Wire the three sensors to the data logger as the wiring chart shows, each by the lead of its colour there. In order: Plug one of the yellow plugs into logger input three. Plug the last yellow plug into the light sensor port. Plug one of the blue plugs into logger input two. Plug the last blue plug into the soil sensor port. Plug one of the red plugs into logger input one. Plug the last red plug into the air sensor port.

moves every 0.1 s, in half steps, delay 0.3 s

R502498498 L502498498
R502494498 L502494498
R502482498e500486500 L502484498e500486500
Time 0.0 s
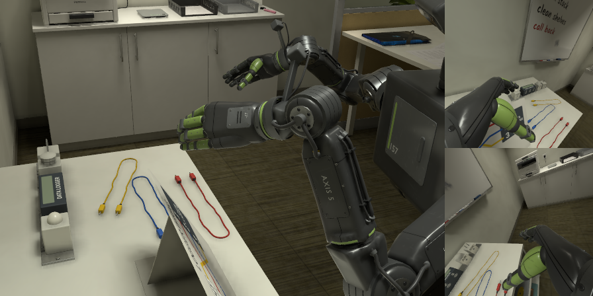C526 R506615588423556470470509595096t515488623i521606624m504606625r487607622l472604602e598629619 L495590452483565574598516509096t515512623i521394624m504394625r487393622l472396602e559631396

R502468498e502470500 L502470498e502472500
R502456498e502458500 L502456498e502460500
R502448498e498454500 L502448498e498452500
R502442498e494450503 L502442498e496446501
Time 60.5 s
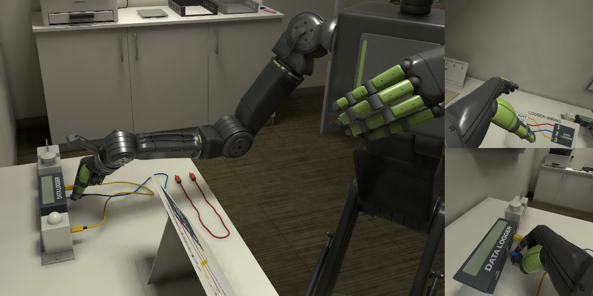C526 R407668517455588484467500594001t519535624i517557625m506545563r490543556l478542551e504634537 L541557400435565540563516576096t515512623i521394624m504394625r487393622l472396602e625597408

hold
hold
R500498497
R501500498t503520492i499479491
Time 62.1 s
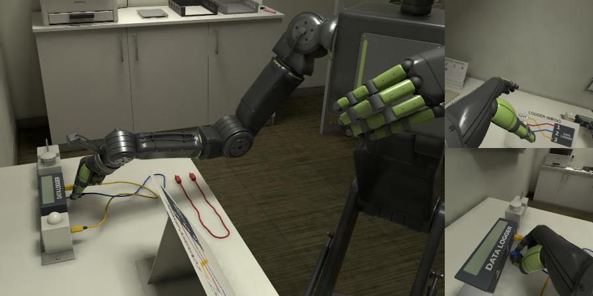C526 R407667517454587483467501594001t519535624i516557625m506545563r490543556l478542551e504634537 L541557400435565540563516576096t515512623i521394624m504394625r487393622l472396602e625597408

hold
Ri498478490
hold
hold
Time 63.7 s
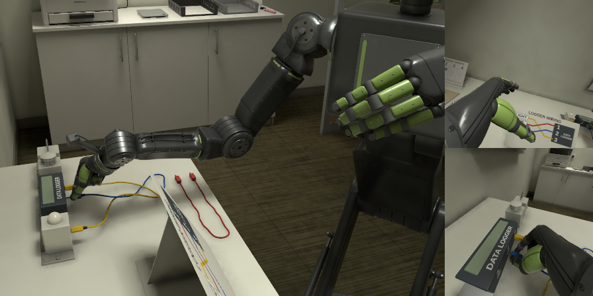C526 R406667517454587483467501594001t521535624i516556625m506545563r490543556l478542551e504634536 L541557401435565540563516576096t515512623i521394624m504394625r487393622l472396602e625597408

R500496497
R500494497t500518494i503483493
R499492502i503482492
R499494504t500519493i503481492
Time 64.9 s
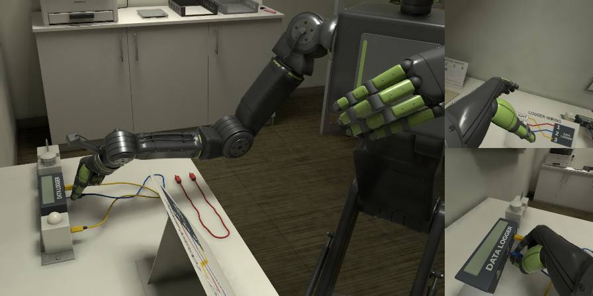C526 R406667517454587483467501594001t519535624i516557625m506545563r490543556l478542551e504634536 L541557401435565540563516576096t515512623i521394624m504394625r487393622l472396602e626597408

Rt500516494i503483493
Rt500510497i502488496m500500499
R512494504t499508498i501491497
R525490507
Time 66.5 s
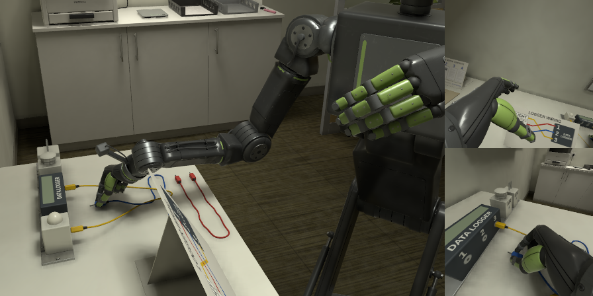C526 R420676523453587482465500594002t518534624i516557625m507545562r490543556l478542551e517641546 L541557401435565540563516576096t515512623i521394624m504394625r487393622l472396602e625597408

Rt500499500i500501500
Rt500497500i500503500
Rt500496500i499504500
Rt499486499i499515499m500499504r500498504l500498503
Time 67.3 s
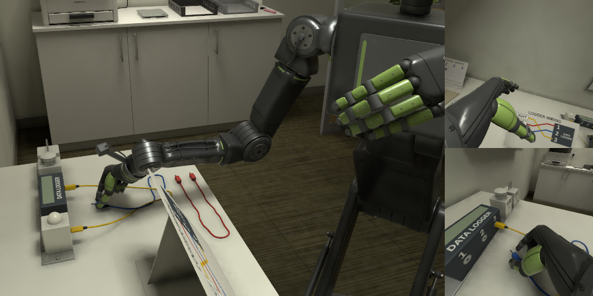C526 R420676523453587482465500594023t517520624i515572625m507544565r490542559l478540553e517641546 L541557401435565540563516576096t515512623i521394624m504394625r487393622l472396602e625597408

Rm500500504r500500502l500500502
Rr500500502
hold
R503494500r500500501l500500501
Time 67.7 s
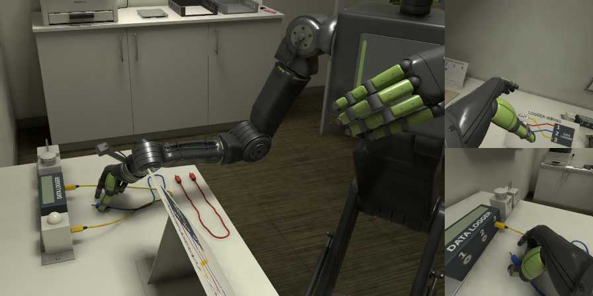C526 R420676523453587482465500594031t515515624i515578625m507544573r490541564l478540557e517641546 L541557401435565540563516576096t515512623i521394624m504394625r487393622l472396602e625597408

R504488501
R506476502
R509466505
R510460503l501499501
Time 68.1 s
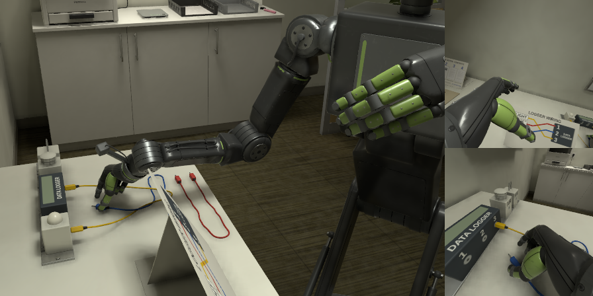C526 R420675523453587482465500594031t515515624i515578625m507543574r490541565l478540559e517641546 L541557401435565540563516576096t515512623i521394624m504394625r487393622l472396602e625597408

R510460503
R508460496500504500500
R509462489500506500500
R507488485500508500500
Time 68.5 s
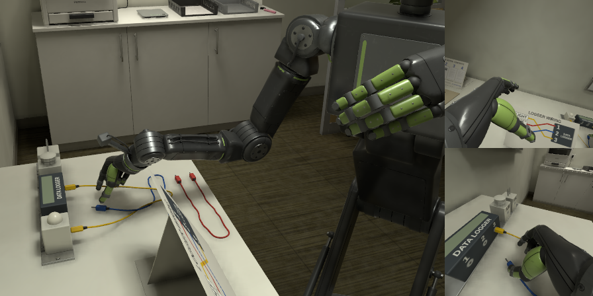C526 R421668523453587482465500594031t515515624i515578625m507543574r490541566l479539560e517641547 L541557401435565540563516576096t515512623i521394624m504394625r487393622l472396602e625597408

R506520489502508501500e499500489
R504532495502506501500
R503524500
R502512501
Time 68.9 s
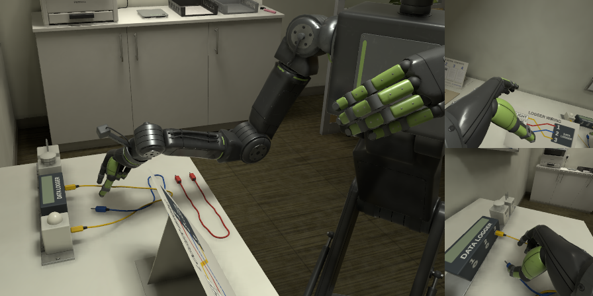C526 R422666521452587485470500595031t515515624i515578625m507543574r490541566l479539560e516641543 L541557400435565540563516576096t515512623i521394624m504394625r487393622l472396602e625597408

R502504501
R502500501
hold
hold
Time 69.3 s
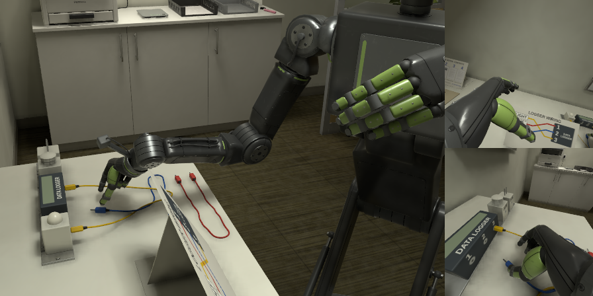C526 R422670521452587486471499596031t515515624i515578625m507543574r490541566l479539560e517641543 L541557401435565540563516576096t515512623i521394624m504394625r487393622l472396602e625597408

hold
hold
hold
hold
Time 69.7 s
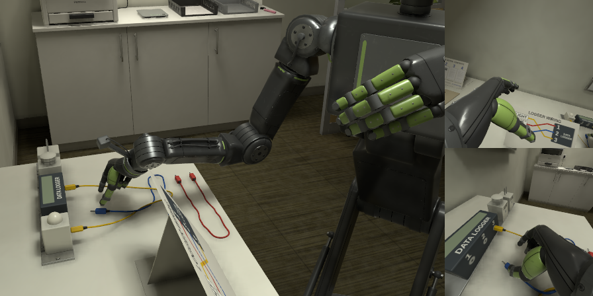C526 R422670521452587486471499596031t515515624i515578625m507543574r490541566l479539560e517641543 L541557401435565540563516576096t515512623i521394624m504394625r487393622l472396602e625597408

hold
hold
R499492494499510494500
R496486486499520489500
R485476473496526482500
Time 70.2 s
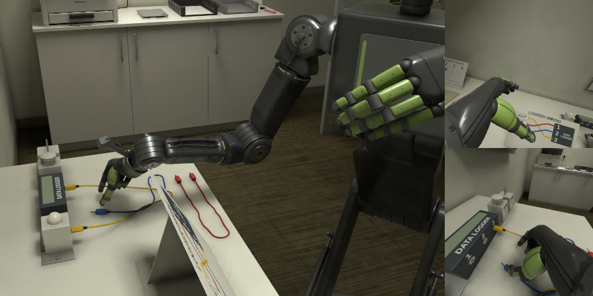C526 R422670521452587486471499596031t515515624i515578625m507543574r490541566l479539560e517641543 L541557401435565540563516576096t515512623i521394624m504394625r487393622l472396602e625597408

R482472465495528478500
R497482462499528482500
R520502465507524488500
R523514477508516493500
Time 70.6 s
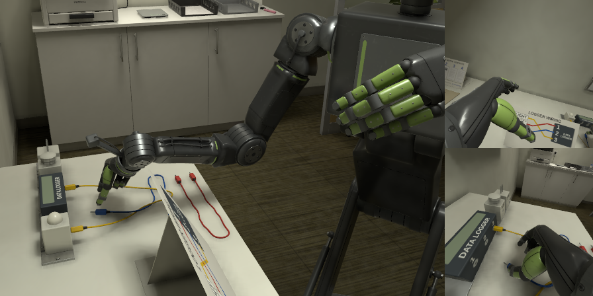C526 R420667517459591491486503599031t515515624i515578625m507543574r490541566l479539560e508635530 L541557401435565540563516576096t515512623i521394624m504394625r487393622l472396602e625597408

R513518493504508498500
R506514499
hold
hold
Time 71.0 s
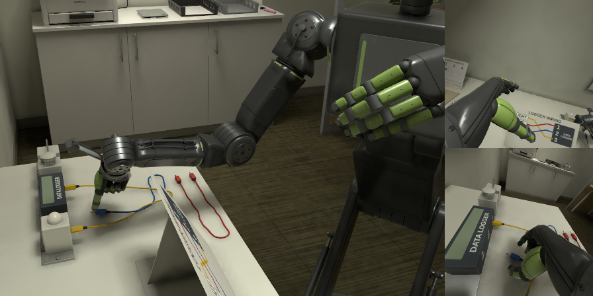C526 R423668511466594500501501600031t515515624i515578625m507543574r490541566l479539560e505632522 L541557400435565540563516576096t515512623i521394624m504394625r487393622l472396602e625597408

hold
R504510508500496500500t500505500i500495500
R507522513500492500500
R507528513i500495500
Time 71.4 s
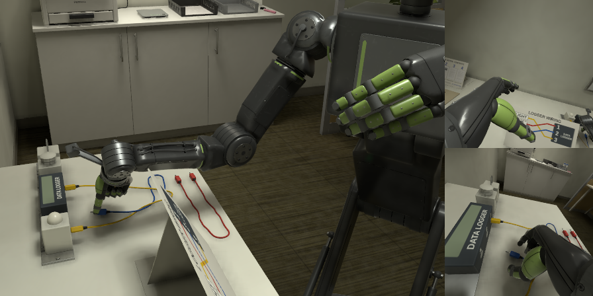C526 R423670511466594500502500600031t515515624i515578625m507543574r490541566l479539560e505632522 L541557401435565540563516576096t515512623i521394624m504394625r487393622l472396602e625597408

R504526508498496499500t500504500i500495500
R502522504i500495500
R502514501t500504500i500495500
R503508500t500504500i500495500
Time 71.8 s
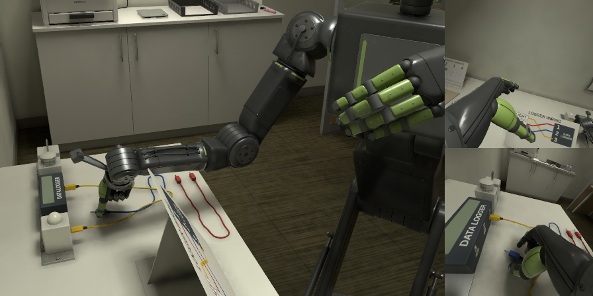C526 R424676513466594499498501600023t515520624i515572626m507543574r490541566l479539560e507634525 L541557401435565540563516576096t515512623i521394624m504394625r487393622l472396602e625597408

Ri500495500
Rt500504500i500494500
Rt499504500i500494499
Rt499504500i500493499
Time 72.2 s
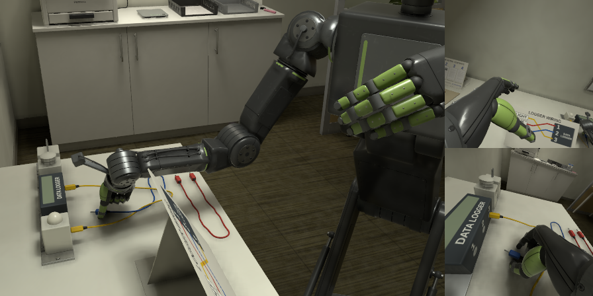C526 R424676513466594499497500600016t516525624i515569626m507543574r490541566l479539560e507634525 L542557401435565540563516576096t515512623i521394624m504394625r487393622l472396602e625597408

Rt499504500i500492499
Rt500504500
Rt500503500i501495500
Rt500504500i501495500
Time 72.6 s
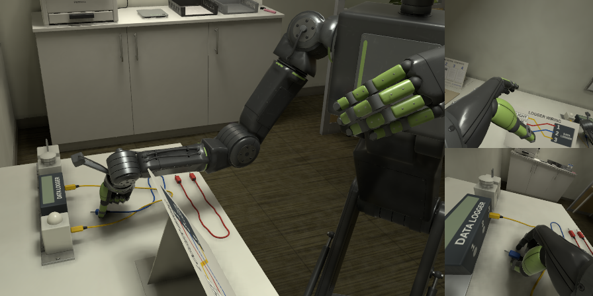C526 R424677513466594499497500600009t515529624i515563625m507543574r490541566l479539560e507634525 L541557400435565540563516576096t515512623i521394624m504394625r487393622l472396602e625597408

Rt500504500i501495500
Rt499505500i500494500
Rt499505500i500493500
R501510498t500505499i501494498
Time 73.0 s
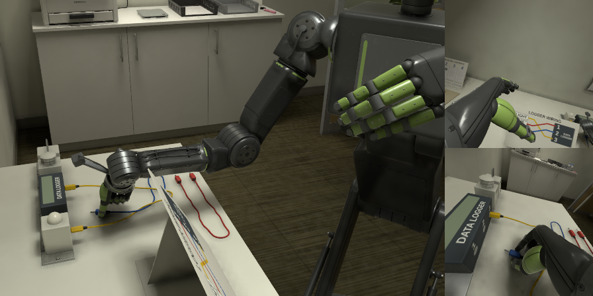C526 R424676513466594499497500600004t516532625i516559626m507543574r490541566l479539560e508634525 L542557400435565540563516576096t515512623i521394624m504394625r487393622l472396602e625597408

Rt501513495i502487494m500500498r500500498l500501498
Rt502520492i504479490m500500497r500500497l501500497
Rt502521491i504479490m500500497l501500497
R502506501500500500500t502521492i504479491m500500497r500500497l501500497
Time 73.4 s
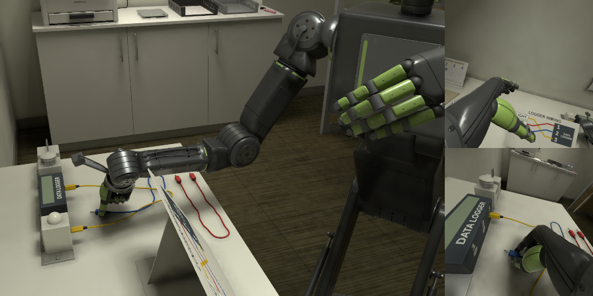C526 R424676513466594499497500600002t515534625i516557626m507544573r490541565l479539559e507634525 L542557400435565540563516576096t515512623i521394624m504394625r487393622l472396602e625597408

R502490501m500500497r500500497
R502470501500498500500m500500497r500500497l500500498
R496450505499494502500t502519494i503482493m500500497r500500497l500500498
R495444509497490500500t501512497i502489496m500500497l500500498
